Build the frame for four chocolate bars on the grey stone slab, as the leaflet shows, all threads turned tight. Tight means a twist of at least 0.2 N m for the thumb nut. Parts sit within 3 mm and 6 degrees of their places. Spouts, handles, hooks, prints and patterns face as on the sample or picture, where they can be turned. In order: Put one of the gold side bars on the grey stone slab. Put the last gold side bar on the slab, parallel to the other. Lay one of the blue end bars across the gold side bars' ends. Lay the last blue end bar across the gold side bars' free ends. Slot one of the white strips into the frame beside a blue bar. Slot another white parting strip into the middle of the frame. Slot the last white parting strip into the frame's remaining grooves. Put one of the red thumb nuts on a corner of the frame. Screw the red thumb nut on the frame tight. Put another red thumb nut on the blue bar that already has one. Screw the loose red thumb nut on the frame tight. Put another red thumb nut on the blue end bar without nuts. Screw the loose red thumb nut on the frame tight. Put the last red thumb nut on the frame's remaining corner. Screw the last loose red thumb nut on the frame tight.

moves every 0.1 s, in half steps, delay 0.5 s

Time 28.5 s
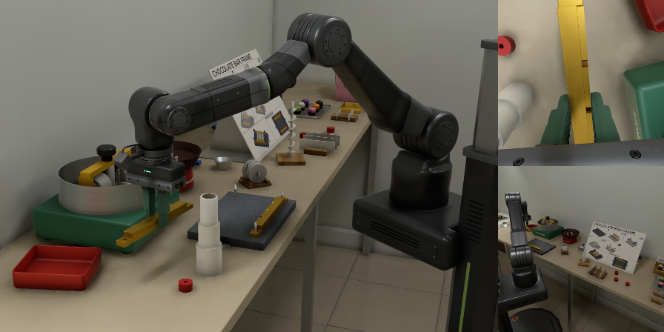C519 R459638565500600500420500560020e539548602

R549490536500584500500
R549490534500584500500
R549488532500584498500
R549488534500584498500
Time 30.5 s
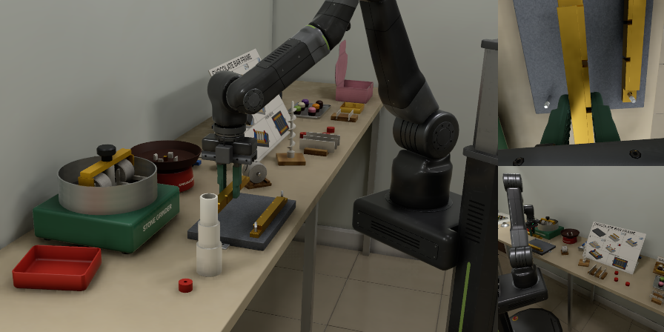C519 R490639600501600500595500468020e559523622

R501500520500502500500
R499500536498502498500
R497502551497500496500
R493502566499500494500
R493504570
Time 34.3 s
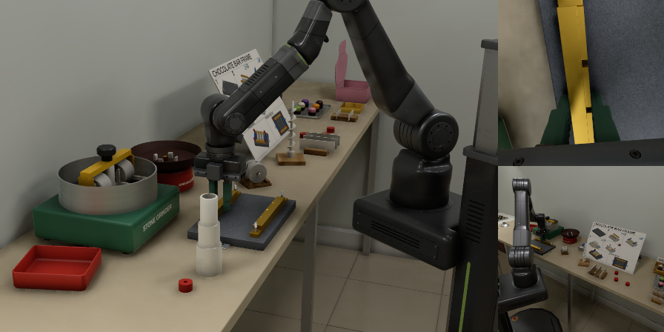C519 R486655621500600501594500467020e548528628

hold
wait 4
R503494501
R503484501
R501468502
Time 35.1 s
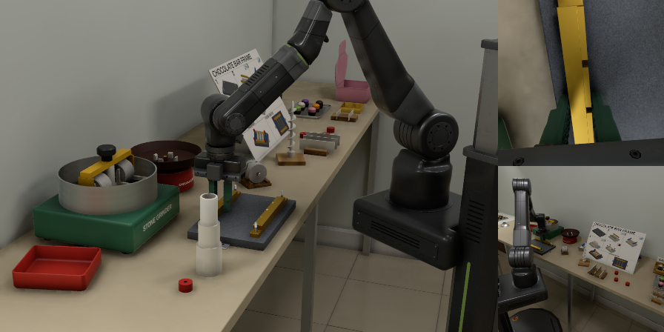C519 R486655621500600500594500467034e548528628

R498446504500498500500
R491428516502494499508
R480418538506486498500
R467420559508478497500
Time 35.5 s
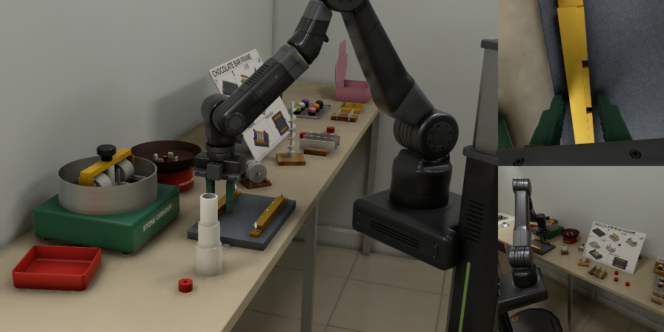C519 R486654621500600500594500467034e549527628

R459428571511472498500
R456436578511470498500
R454438582512470499500
R452442583512470499500
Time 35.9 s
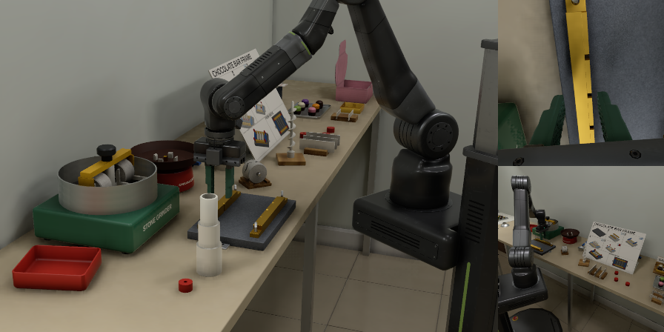C519 R484642623500600501595500470034e555522632

R452446583513470501500
R451450584513470501500
R449452585513470501500
R448454586511470502500
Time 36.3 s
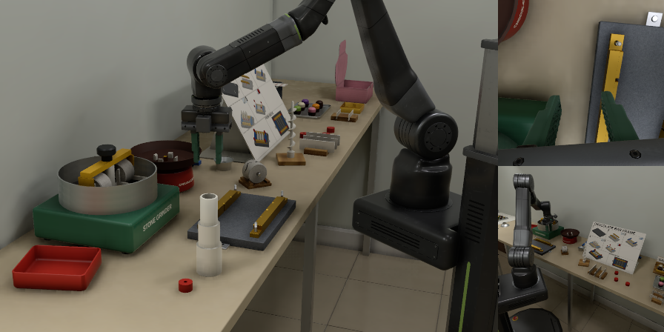C519 R475626639501600508600500490042e555521638

R447456589512470504500
R445462590512470504500
R444466589511470505500
R448472584511472505500
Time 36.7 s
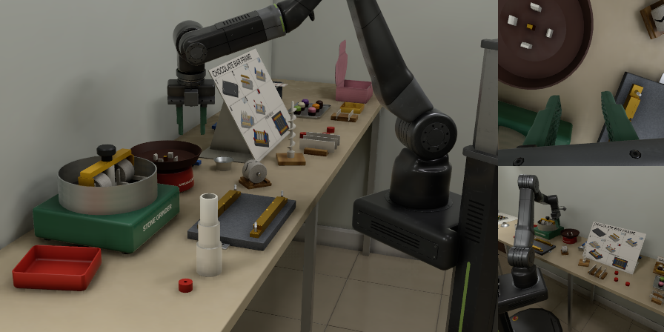C519 R464615657498599517599500513042e551523644

R456476574509476506500
R466482557508482504500
R480486538505488504500
R489492520502492503500
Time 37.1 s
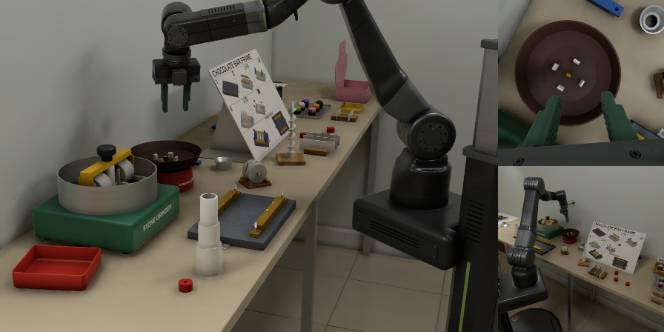C519 R452606676492597524594500535042e545527650

hold
hold
hold
hold
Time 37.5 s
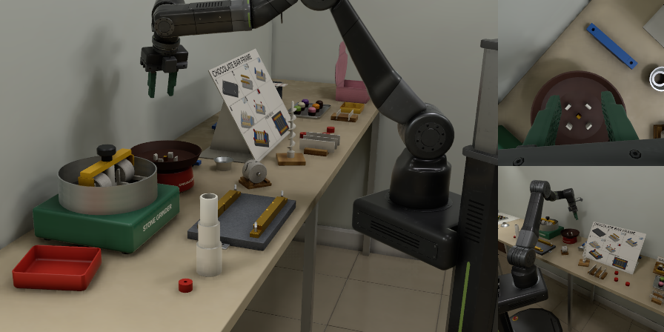C519 R443602691485595527587500550042e541530655

hold
R503498498
hold
R504496499
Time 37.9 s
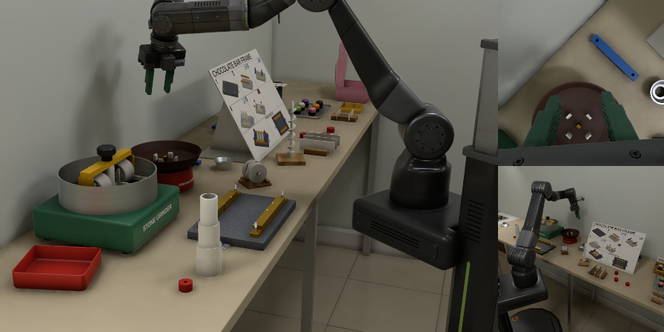C519 R442601693483595527585500552042e540530656

R504496499
hold
R503500501
R505506504499496498500
R506516508495492496500
R510534518490484492500
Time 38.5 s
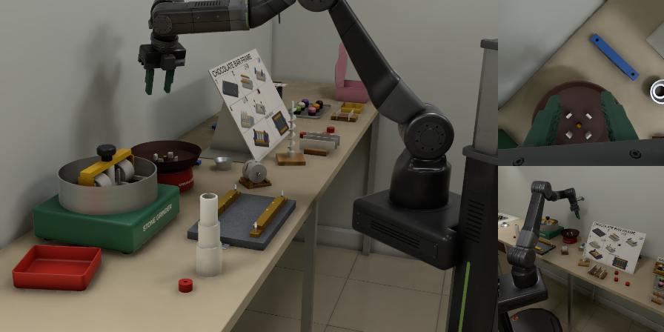C519 R442601692483595527585500552042e541530656

R512550525486476490500
R514558531482474488500
R514562531483472485500
R515562533484470484500
R517562532484470484500
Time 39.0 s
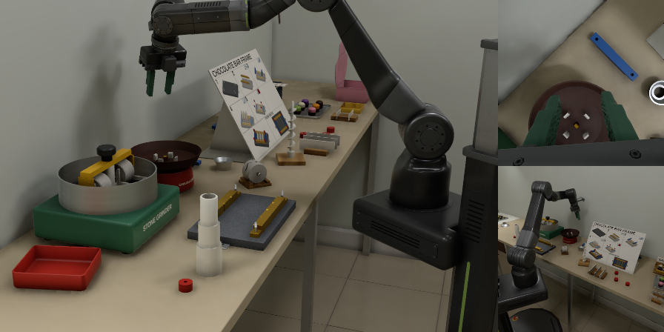C519 R442604694484596524583500556042e540531658

R518562534486470483500
R518562534488470482500
R518562534488472482500
R518560534489472481500
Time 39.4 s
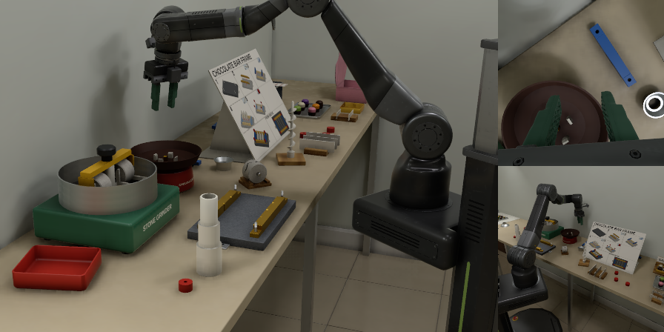C519 R445617701491599510570500572042e534537665

R518558536491472480500
R516554535492472481500
R514542527494480487500
R510526515496488491500
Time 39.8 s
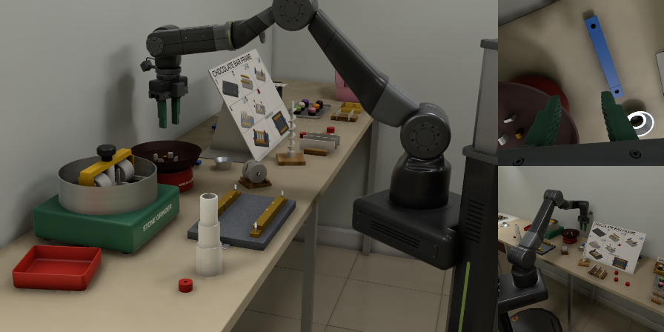C519 R448631708503600498552500586042e527548673

R507510507499494496500
hold
hold
hold
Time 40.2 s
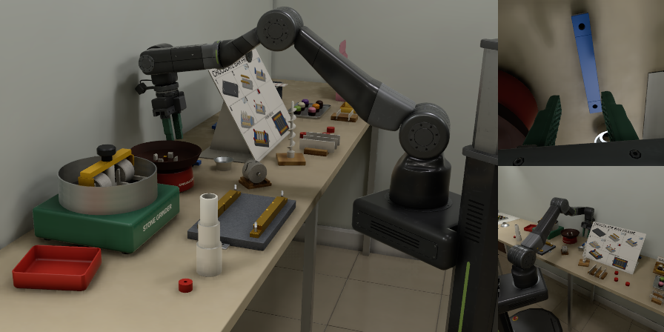C519 R451644716518598493533500594042e520560679

R503506498
R505514497
R505526497
R506536498
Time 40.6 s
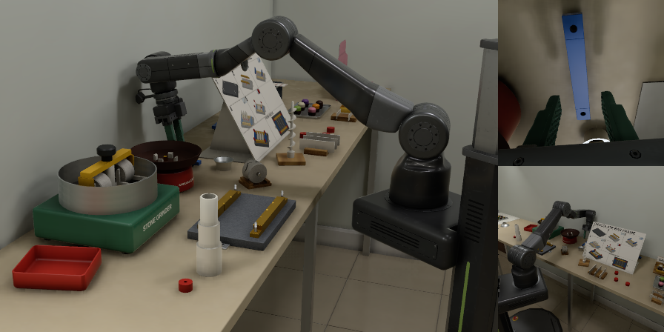C519 R452646717521597493529500596042e519562680

R506540498
R504536499
R502526499
R502518499
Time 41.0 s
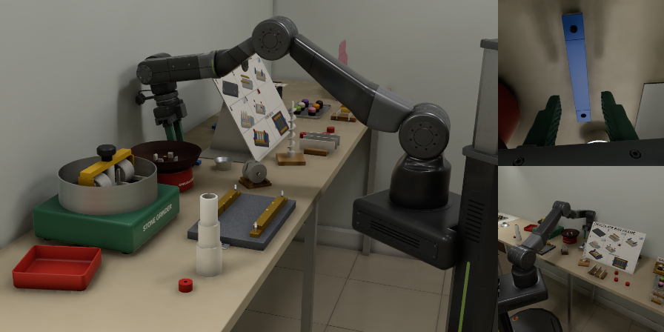C519 R453649717521597493530500596042e518563680

hold
R503502501
hold
R503498501500498500460
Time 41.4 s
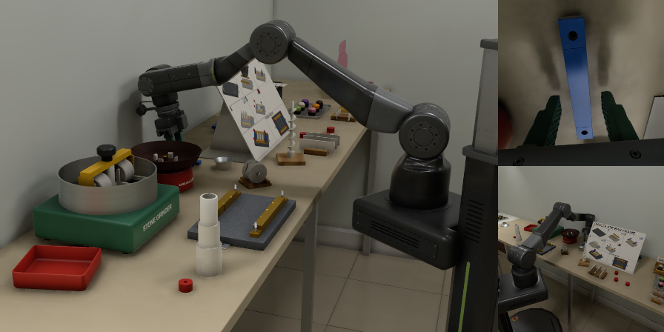C519 R453657716522597493530500596042e517566680

R502498499500498500460
R502498499500500500460
hold
hold
R503498501500500500478
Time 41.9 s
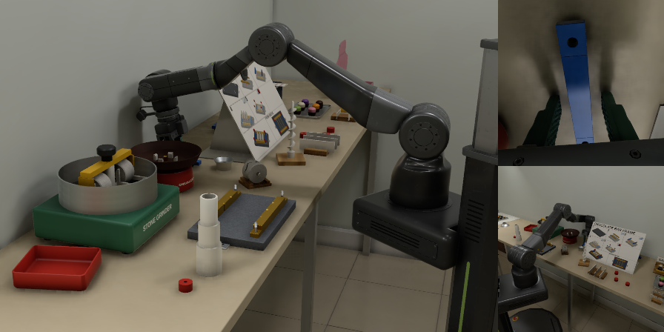C519 R453659716521597493529500596042e517567680

hold
hold
hold
hold
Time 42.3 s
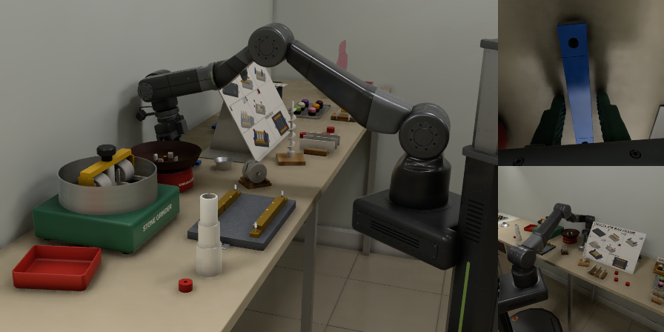C519 R453659716522597493529500596020e516567680

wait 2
R503488498
R503472498
R502448499
R503428498
R515414483
R529410461
R543422439
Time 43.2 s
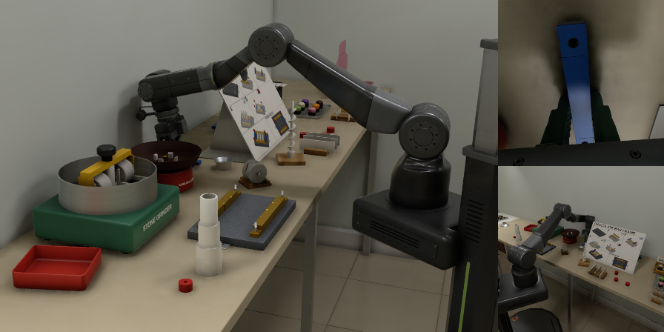C519 R453658716522597493529500596020e517566680

R553440425500502500500
R558454417
R561458415
R561464412
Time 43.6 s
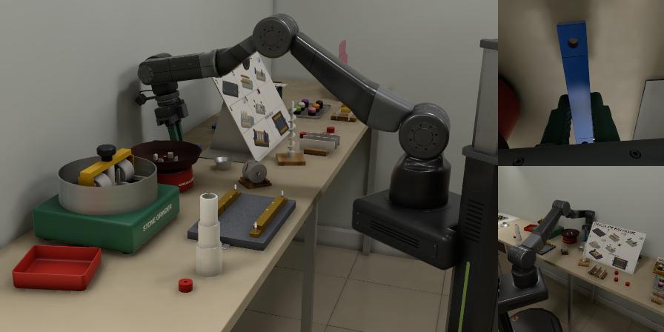C519 R455643714522597493529500596020e523555677

R561472412
R562482410500502500500
R565490410
R565494410
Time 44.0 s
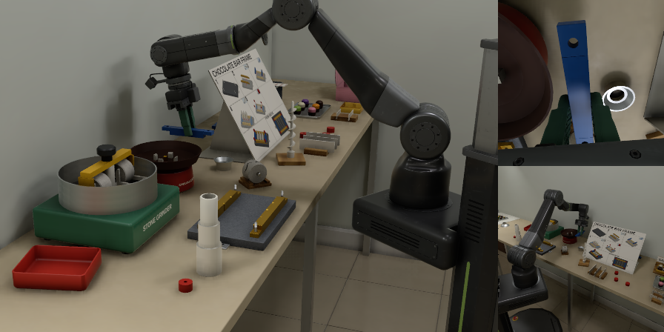C519 R466631697521598494530500595020e535537666

R564496408
R564496408499502498500
R564498408
R563504411
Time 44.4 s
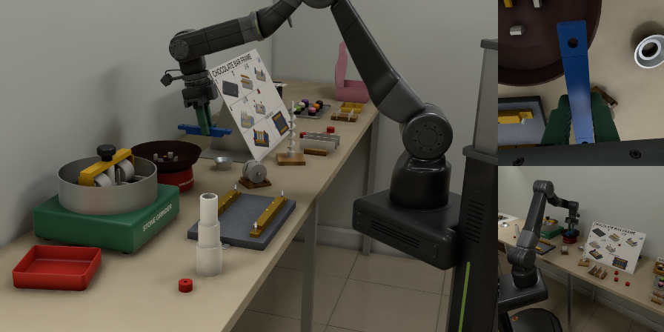C519 R479626678521598494531500595020e547525657

R561514412
R559528416
R555540421498502501500
R545548435
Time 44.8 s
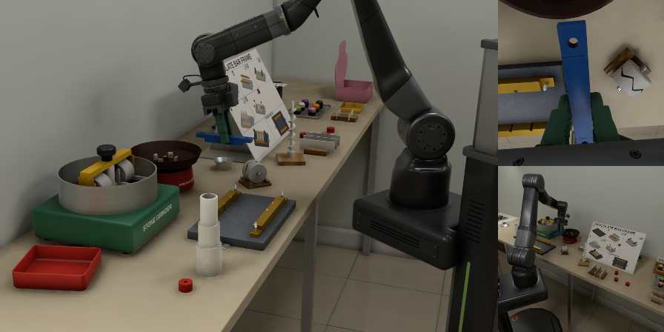C519 R492625658521597494531499595020e559518648

R537548451
R523536470
R512522482
R507510493
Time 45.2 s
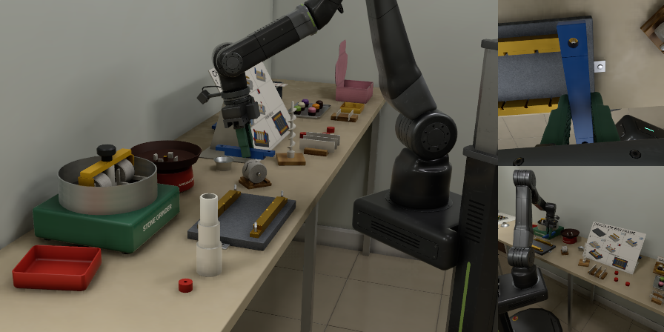C519 R505630639521597493531499595020e566515641

hold
hold
hold
hold
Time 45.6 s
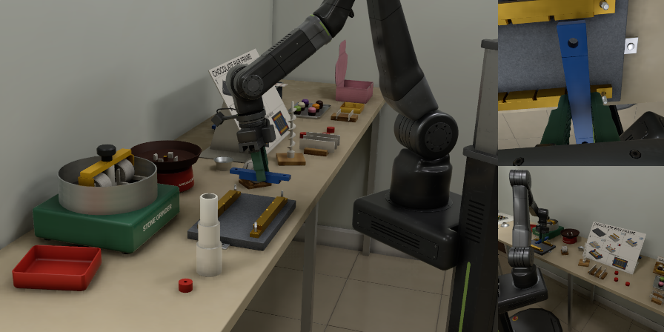C519 R512640630521597493532500595020e564516637

hold
R499498503
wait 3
R500500510
R499502520498500501500
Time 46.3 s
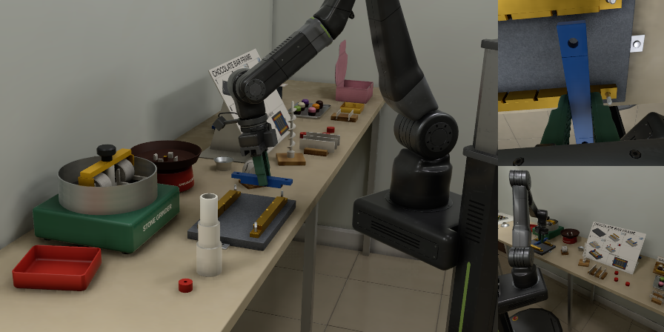C519 R512640629521597493532500595020e564516637

R496504534496500501500
R494508545494502502500
R495514539494500502500
R498520526497500502500
R501526512
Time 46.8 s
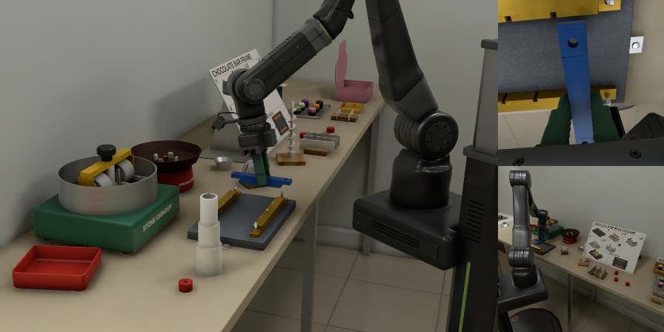C519 R512641630521598493532500595020e564516638

R501526504
R501522502498500501500
R503516501497500499500
R503510501497500495500
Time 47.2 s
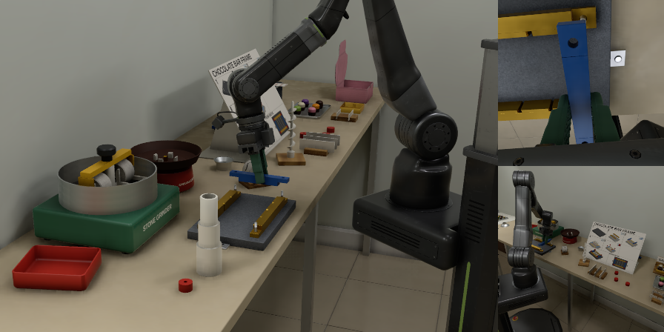C519 R511643638520597488532505595020e561517642

R501508502496500491500
R501512502497500492500
R501516502
R501516502506500501500
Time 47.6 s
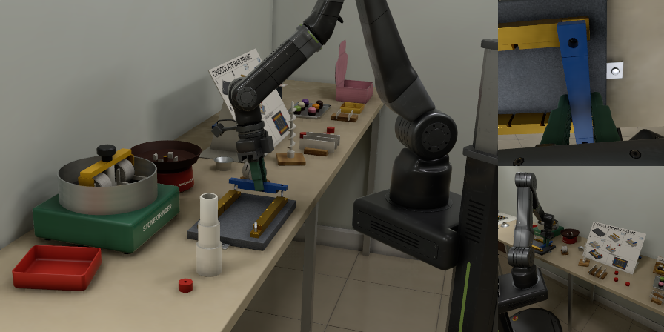C519 R510649639520597487533506594020e557519641

R501510502512500504500
R501506502512500507500
R501502502506500505500
R501500502
